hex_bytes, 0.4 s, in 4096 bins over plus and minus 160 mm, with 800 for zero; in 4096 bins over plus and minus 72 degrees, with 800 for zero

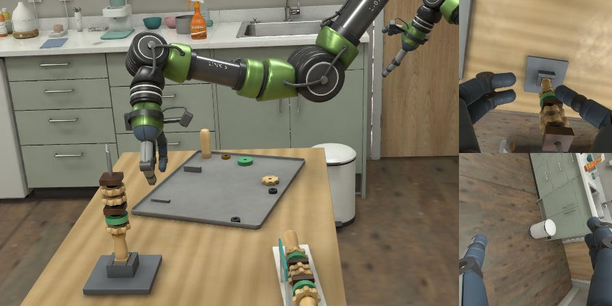R 458 434 1960, -45 54 71, 19 -72 67, 126, tips 0 -75 146, 12 74 147, -12 74 147. L -172 478 1156, 2 100 0, -4 0 -100, 45, tips 0 32 129, 12 -30 130, -12 -31 131. Base. Camera 675, -2 35 94, 100 6 0

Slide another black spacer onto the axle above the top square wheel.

8037FF8068008008000008008008008008008008008008009FD4DAAA581D865802A678008008008007F580D800800800800800800
